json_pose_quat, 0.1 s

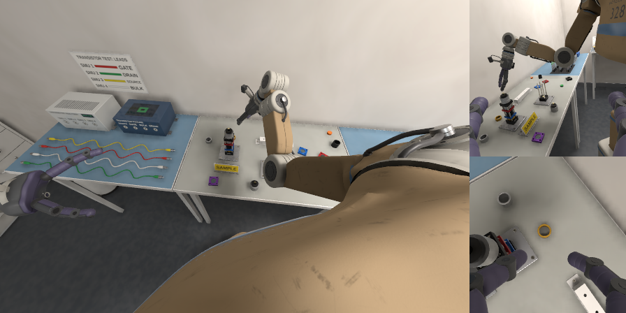R 529 -343 173, 45 14 -88, 29 -96 0, 44, tips 0 -30 146, 0 30 146. L 376 160 332, -23 -97 -7, -96 23 -12, 126, tips 0 75 146, 0 -74 147. Base. Camera 80 -35 646, 50 -29 -81, -50 -87 0
{"right": {"position": [0.529, -0.343, 0.173], "rotation": [0.038, -0.959, -0.142, -0.241], "gripper": 0.044, "thumb": [0.000, -0.030, 0.146], "index": [0.000, 0.030, 0.146]}, "left": {"position": [0.376, 0.160, 0.332], "rotation": [0.508, 0.419, -0.599, 0.455], "gripper": 0.126, "thumb": [0.000, 0.075, 0.146], "index": [0.000, -0.074, 0.147]}, "base": [0.000, 0.000, 0.000]}

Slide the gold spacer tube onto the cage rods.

{"right": {"position": [0.565, -0.326, 0.155], "rotation": [0.048, -0.950, -0.178, -0.251], "index": [0.000, 0.030, 0.147]}}
